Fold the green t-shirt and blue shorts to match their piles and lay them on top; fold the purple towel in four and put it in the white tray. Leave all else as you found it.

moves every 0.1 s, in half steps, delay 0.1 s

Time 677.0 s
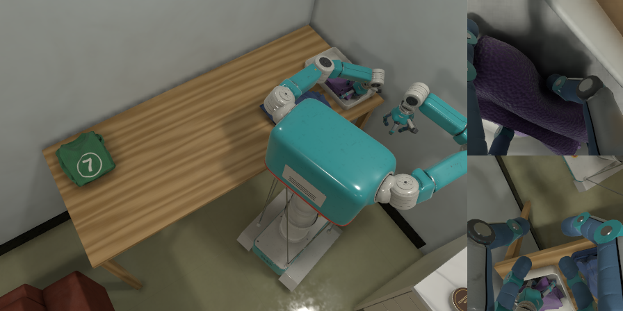C562 R664826450500600500416500555042t500472624i528500623m500528623r472500623e713788401 L654888543480591535546541421042t500511624i575500622m500456623r425500623e595818520

hold
L500494498
L500492496
L501490494
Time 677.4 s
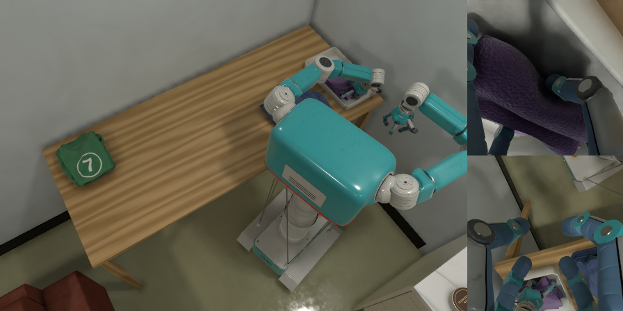C562 R664826450500600500416500555042t500472624i528500623m500528623r472500623e713788401 L654887543480591535546541421042t500511624i575500622m500456623r425500623e595818520

L501488494
L503484492
L503482492
L503480490
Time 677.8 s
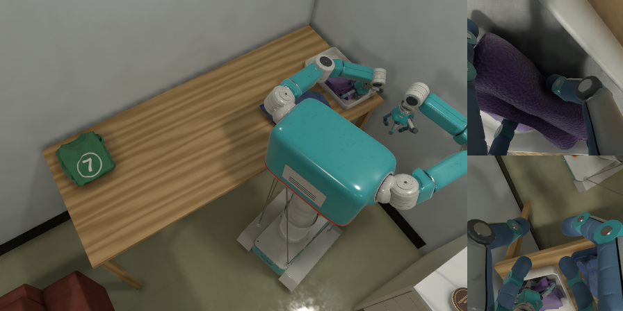C562 R664826450500600500416500555042t500472624i528500623m500528623r472500623e713788401 L655885541480591535546541421042t500511624i575500622m500456623r425500623e595817520

L505478488
L507476485
L509474483
L509474483
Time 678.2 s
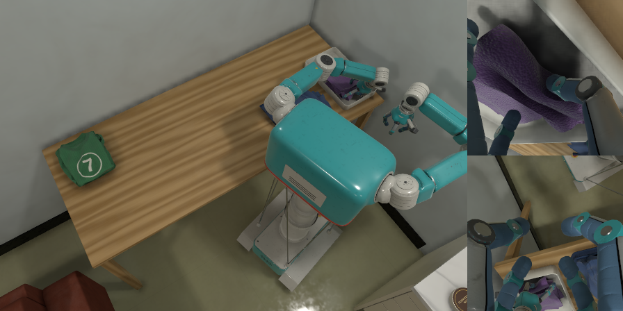C562 R664826450500600500416500555042t500472624i528500623m500528623r472500623e713788401 L656881539480591535546541421042t500511624i575500622m500456623r425500623e596815520

L509474483
L507472485
L505472488
L505472488
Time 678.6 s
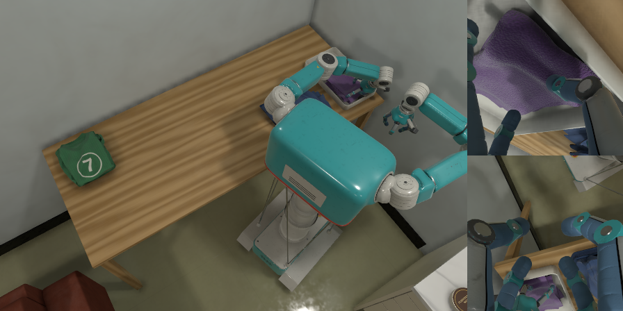C562 R664826450500600500416500555042t500472624i528500623m500528623r472500623e713788401 L658876536480591535546541421042t500511624i575500622m500456623r425500623e597812520

L503470488498500500500
L503468486
L501468488
L501470488500500498500
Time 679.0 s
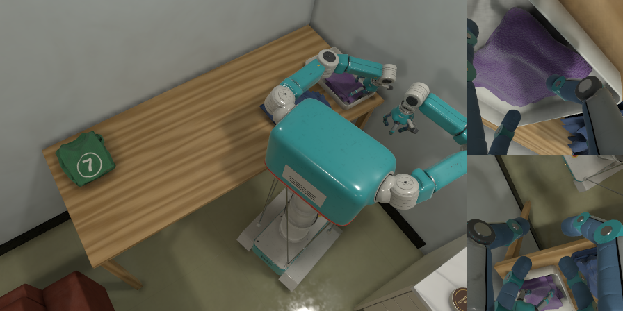C562 R664826450500600500416500555042t500472624i528500623m500528623r472500623e713788401 L659870533480592535546540421042t500511624i575500622m500456623r425500623e598809520

L501470488
L499468490
L497468492498500500500
L495468494496500498500
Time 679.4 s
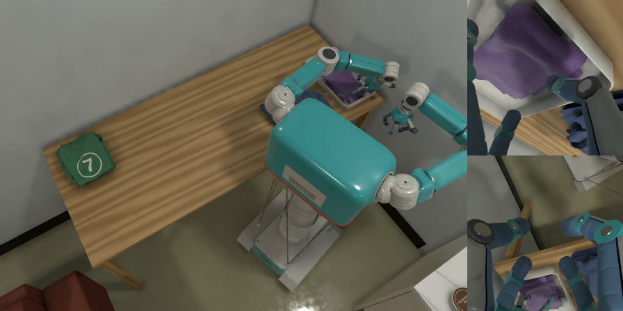C562 R664826450500600500416500555042t500472624i528500623m500528623r472500623e713788401 L659864531481592534546539421042t500511624i575500622m500456623r425500623e597805521

L496468496
L496468498496500498500
L498468498496500496500
L498468498496500496500
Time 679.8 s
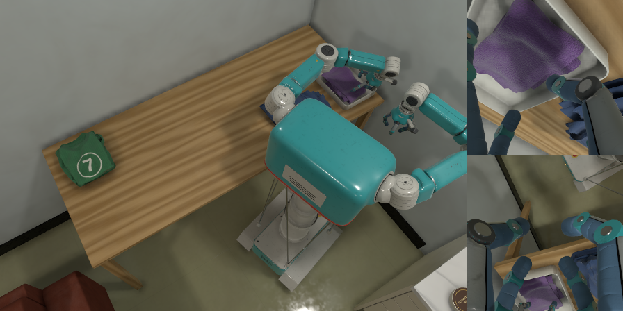C562 R664826450500600500416500555042t500472624i528500623m500528623r472500623e713788401 L658858531482593532547536419042t500511624i575500622m500456623r425500623e596802522

L496468496496500498500
L496470496496500498500
L496472498496500496500
L498476498
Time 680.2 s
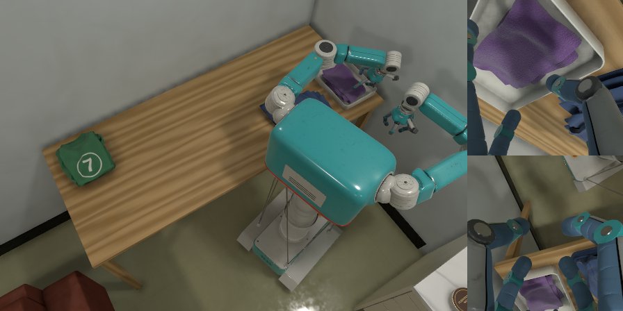C562 R664826450500600500416500555042t500472624i528500623m500528623r472500623e713788401 L658852530484594529547533418042t500511624i575500622m500456623r425500623e594799524

L498480498496500498500
L498482498
L498484500
L498486498498500498500
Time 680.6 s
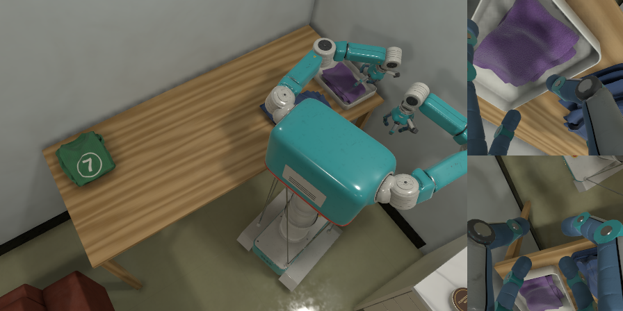C562 R664826450500600500416500555042t500472624i528500623m500528623r472500623e713788401 L658848530485595526548530417042t500511624i575500622m500456623r425500623e593797525

L498490498
hold
hold
Lt500507500m500510500
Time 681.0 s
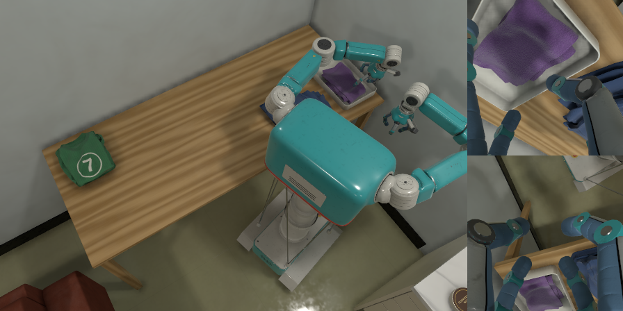C562 R664826450500600500416500555042t500472624i528500623m500528623r472500623e713788401 L658847530486596525548529417042t500511624i575500622m500456623r425500623e593796525

Lt500516500m500515500
Lt500517500m500513500
Lt500512500
hold
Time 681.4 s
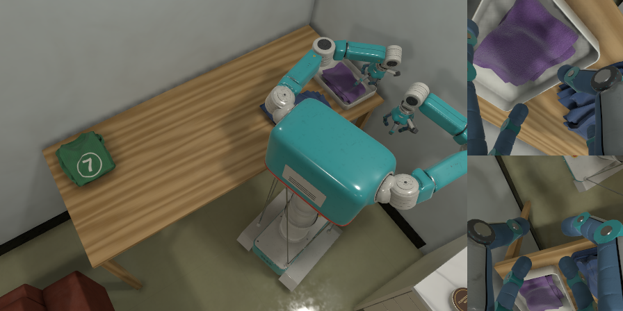C562 R664826450500600500416500555042t500472624i528500623m500528623r472500623e713788401 L658847530486596525548529417045t500526624i575500622m500468623r425500623e593796525

hold
hold
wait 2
L498500502
L497504506498500498500
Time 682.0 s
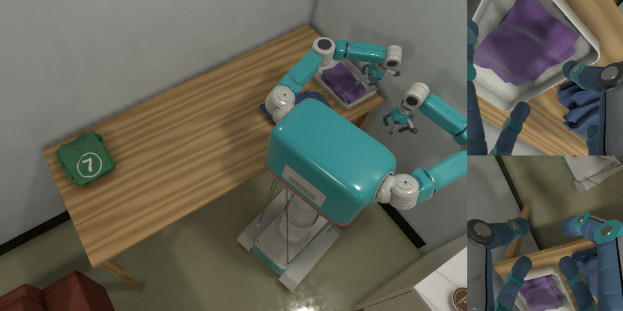C562 R664826450500600500416500555042t500472624i528500623m500528623r472500623e713788401 L658847530486596525548529417046t500529624i575500622m500470623r425500623e593796525

L495512511496500496500
L493518515494500497500
L492526519494500497500
L492530521491500495500
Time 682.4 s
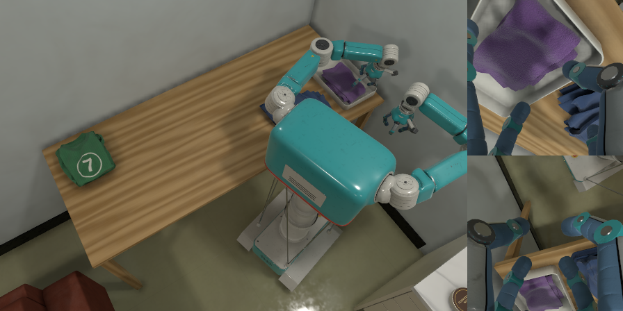C562 R664826450500600500416500555042t500472624i528500623m500528623r472500623e713788401 L657850533487597522548525416046t500529624i575500622m500470623r425500623e591798526

L490532521491500495500
L492532521491500493500
L492534521489500493500
L492534521489500495500
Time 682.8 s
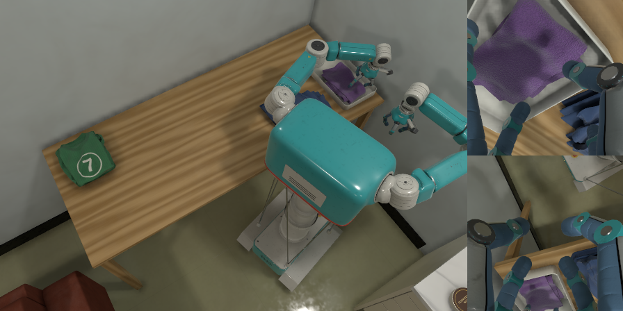C562 R664826450500600500416500555042t500472624i528500623m500528623r472500623e713788401 L656858538492598515549517415046t500529624i575500622m500470623r425500623e587802529

L492534519491500495500
L491534517491500495500
L489536515491500495500
L491536515491500495500
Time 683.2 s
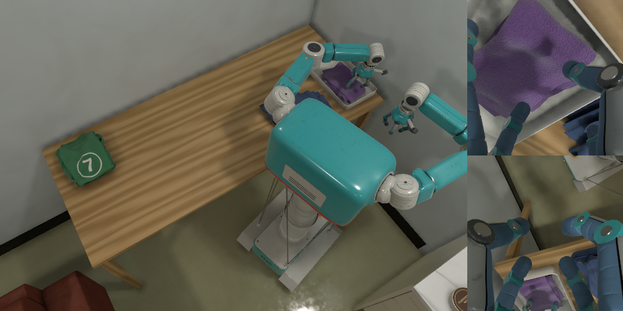C562 R664826450500600500416500555042t500472624i528500623m500528623r472500623e713788401 L654866542495600508550509414046t500529624i575500622m500470623r425500623e584807530

L493536515493500495500
L493534513494500497500
L493530511494500497500
L495524509496500496500
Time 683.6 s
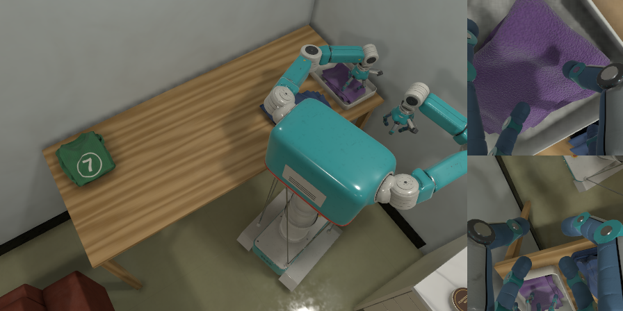C562 R664826450500600500416500555042t500472624i528500623m500528623r472500623e713788401 L653875545498600502550503413046t500529624i575500622m500470623r425500623e582812531

L496518504498500496500
L498510502498500498500
L498504500
hold
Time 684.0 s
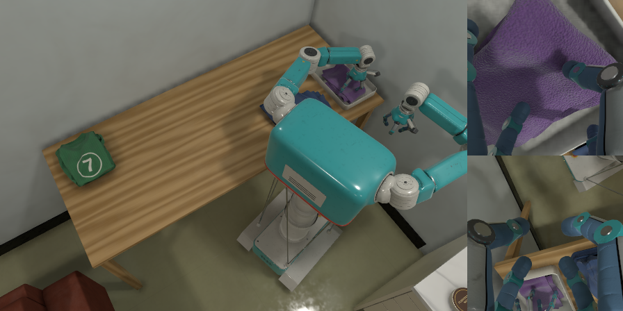C562 R664826450500600500416500555042t500472624i528500623m500528623r472500623e713788401 L652878546500600500550500413046t500529624i575500622m500470623r425500623e582815531

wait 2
L498500500
L498502500
L498508500
L498512500
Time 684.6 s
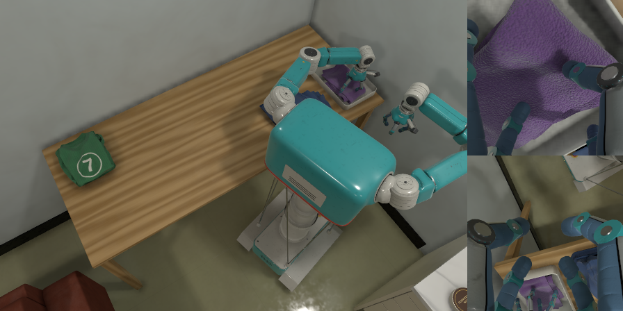C562 R664826450500600500416500555042t500472624i528500623m500528623r472500623e713788401 L652879546500600500550500413046t500529624i575500622m500470623r425500623e582815530

L498514498
L498514498
L498514500
L498514500
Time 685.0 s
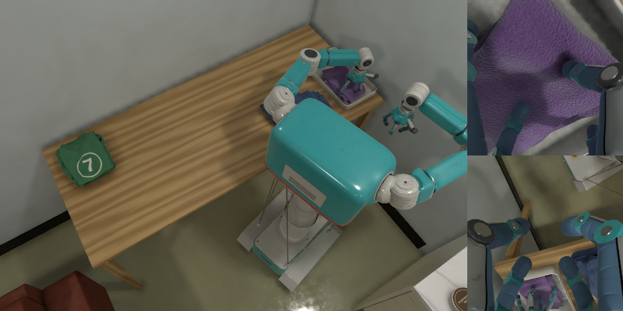C562 R664826450500600500416500555042t500472624i528500623m500528623r472500623e713788401 L652883546500600500550500413046t500529624i575500622m500470623r425500623e582817530

L498514500
L498512500
L498508500
L498506498
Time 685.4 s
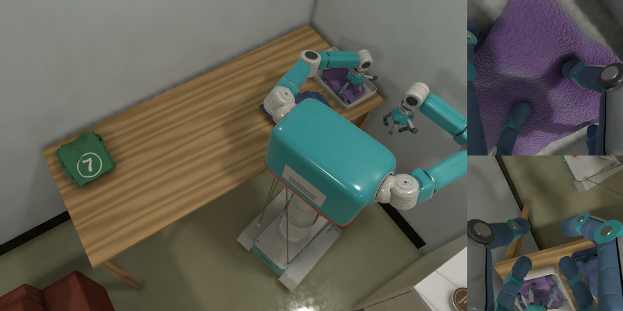C562 R664826450500600500416500555042t500472624i528500623m500528623r472500623e713788401 L652886546500600500550500413046t500530624i575500622m500470623r425500623e583819529

hold
hold
hold
L498502502
L496502504
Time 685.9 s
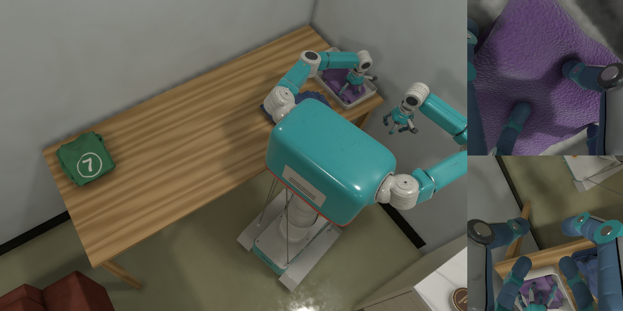C562 R664826450500600500416500555042t500472624i528500623m500528623r472500623e713788401 L652887546500600500550500413045t500529624i575500622m500471623r425500623e583819529

L495500507
L491500511
L491500513
L491500513
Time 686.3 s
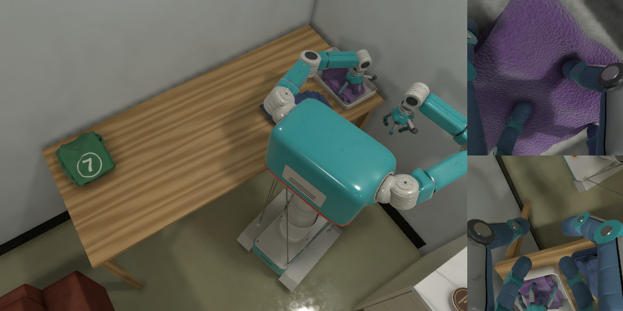C562 R664826450500600500416500555042t500472624i528500623m500528623r472500623e713788401 L651887548500600500550500413045t500530624i575500622m500472623r425500623e582819529

L489500511
L489500511
L491500511
hold
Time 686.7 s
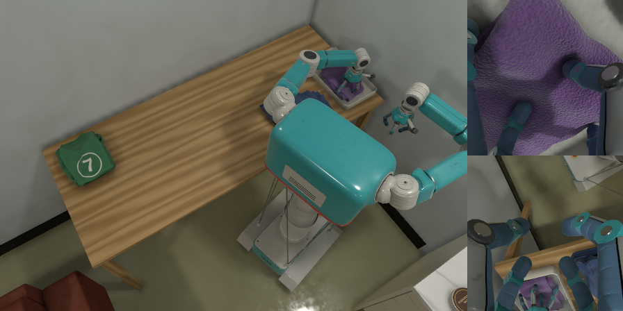C562 R664826450500600500416500555042t500472624i528500623m500528623r472500623e713788401 L650887550500600500550500413045t500530624i575500622m500472623r425500623e581819530

L496500504
hold
hold
hold
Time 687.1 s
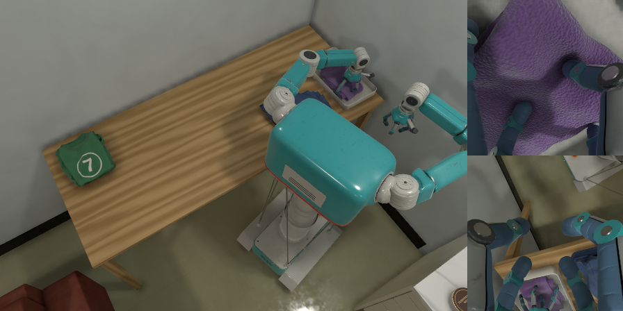C562 R664826450500600500416500555042t500472624i528500623m500528623r472500623e713788401 L650887551500600500550500413045t500530624i575500622m500472623r425500623e581819530

L496500502
L494500505
L493500509
L491500511
L489500513
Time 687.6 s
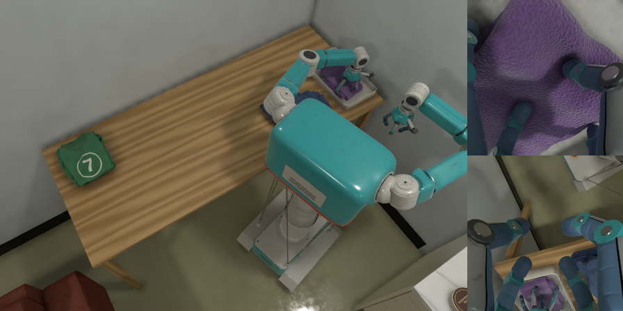C562 R664826450500600500416500555042t500472624i528500623m500528623r472500623e713788401 L649887552500600500550500413045t500530624i575500622m500472623r425500623e581819530

L489500515
L489500515
L487500515
L487500515
